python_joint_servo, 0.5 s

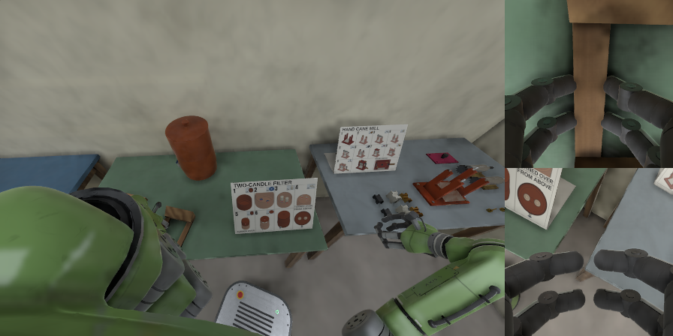R joints 41 -17 51 92 98 -144 71, 467 -323 295, 50 39 -77, 77 -60 20, 7, tips 18 -11 131, 18 12 131, -18 11 131, -18 -11 131. L joints 68 -10 52 37 29 -96 58, 237 573 14, 0 0 -100, 12 -99 0, 20, tips 18 18 145, 18 -18 146, -18 -17 145, -18 19 145. Torso joints 812. Base. Head 20 50. Camera 104 27 875, 60 22 -77, 34 -94 0
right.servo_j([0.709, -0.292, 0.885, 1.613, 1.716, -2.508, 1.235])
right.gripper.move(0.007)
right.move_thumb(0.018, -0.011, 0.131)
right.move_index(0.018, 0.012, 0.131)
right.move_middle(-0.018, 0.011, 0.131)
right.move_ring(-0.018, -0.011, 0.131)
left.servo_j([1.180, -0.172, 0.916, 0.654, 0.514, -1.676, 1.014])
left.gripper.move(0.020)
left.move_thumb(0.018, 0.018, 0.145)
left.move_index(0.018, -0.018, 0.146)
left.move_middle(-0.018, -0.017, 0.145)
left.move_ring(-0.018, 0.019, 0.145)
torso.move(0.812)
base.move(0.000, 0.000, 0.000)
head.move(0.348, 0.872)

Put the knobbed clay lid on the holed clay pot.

right.servo_j([0.706, -0.291, 0.884, 1.614, 1.713, -2.506, 1.236])
right.move_thumb(0.018, -0.011, 0.130)
left.servo_j([1.165, -0.120, 0.900, 0.601, 0.503, -1.658, 1.187])
left.gripper.move(0.005)
left.move_thumb(0.018, -0.013, 0.127)
left.move_index(0.018, 0.028, 0.114)
left.move_middle(-0.018, 0.028, 0.114)
left.move_ring(-0.018, -0.027, 0.115)
head.move(0.345, 0.872)
